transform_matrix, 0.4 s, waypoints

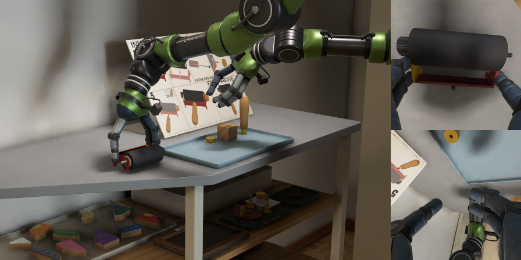R 580 78 143, 47 50 -73, -87 40 -29, 36, tips 0 -27 145, 12 26 147, -12 26 147. L 628 330 36, 0 0 -100, 1 100 0, 102, tips 0 58 145, 12 -61 147, -12 -60 147. Base. Camera -484 1368 473, 64 -73 -25, -75 -66 1
right matrix: -0.147 -0.871 0.469 0.580 -0.770 0.398 0.499 0.078 -0.621 -0.288 -0.729 0.143; gripper: 0.036; thumb: 0.000 -0.027 0.145; index: 0.012 0.026 0.147; middle: -0.012 0.026 0.147
left matrix: -1.000 0.008 0.002 0.628 0.008 1.000 0.001 0.330 -0.002 0.001 -1.000 0.036; gripper: 0.102; thumb: 0.000 0.058 0.145; index: 0.012 -0.061 0.147; middle: -0.012 -0.060 0.147
base: 0.000 0.000 0.000

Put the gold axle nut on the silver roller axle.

right matrix: -0.084 -0.971 0.223 0.596 -0.951 0.144 0.272 0.067 -0.297 -0.190 -0.936 0.109; thumb: 0.000 -0.027 0.146
left matrix: -1.000 0.008 0.001 0.628 0.008 1.000 0.001 0.331 -0.001 0.001 -1.000 0.037; gripper: 0.087; thumb: 0.000 0.032 0.145; index: 0.012 -0.041 0.148; middle: -0.012 -0.038 0.148
